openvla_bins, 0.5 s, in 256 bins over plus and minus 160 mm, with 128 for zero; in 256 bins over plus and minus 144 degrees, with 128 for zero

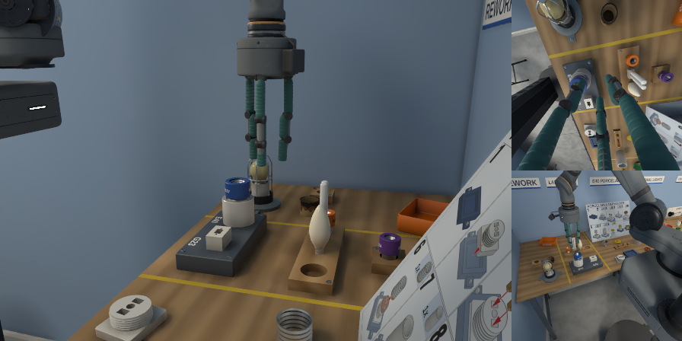R 18 -29 725, 0 96 26, 97 -7 25, 47. Camera 326, -2 -96 -26

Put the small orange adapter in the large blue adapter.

191 134 122 128 88 117 93
